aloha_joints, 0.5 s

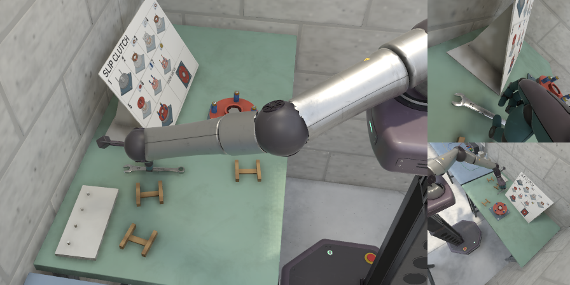R joints -36 101 -61 49 33 58 100, 665 12 905, 3 -5 -100, 4 -100 5, 8, tips 17 31 107, 18 63 108, 6 43 74, -10 41 66, -22 39 59. Torso joints 927. Base. Camera 360 815 1875, 12 -68 -73, -99 -17 0
[-0.626, 1.765, -1.072, 0.848, 0.568, 1.008, 1.741, 0.08, 0.017, 0.031, 0.107, 0.018, 0.063, 0.108, 0.006, 0.043, 0.074, -0.010, 0.041, 0.066, -0.022, 0.039, 0.059, 0.927, 0.000, 0.000, 0.000]

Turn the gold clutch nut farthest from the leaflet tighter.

[-0.818, 1.681, -1.061, 1.223, 0.590, 0.767, 1.528, 0.08, 0.017, 0.031, 0.107, 0.018, 0.063, 0.108, 0.006, 0.043, 0.074, -0.010, 0.041, 0.066, -0.022, 0.039, 0.059, 0.928, 0.000, 0.000, 0.000]
